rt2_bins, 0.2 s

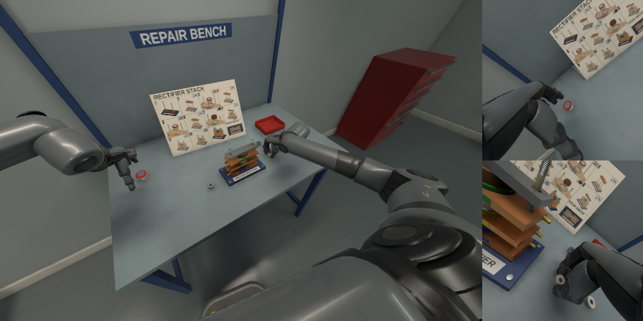R 627 -358 18, 1 2 -100, 98 21 2, 18, tips 17 28 124, 25 64 125, 6 61 125, -14 43 56. L 560 205 176, 1 -1 -100, -100 -10 -1, 96, tips 17 13 122, 29 -106 123, 6 -107 125, -18 -107 121. Base. Head -19 47. Camera 125 -27 593, 64 -23 -73, -33 -94 0

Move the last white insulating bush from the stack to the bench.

0 127 128 143 128 128 128 166 128 122 128 129 135 128 128 136 128 128 128 131 128 128 128 128 128 128 0 128 128 128 128 128 128 128 128 128 128 128 128 128 128 128 128 128
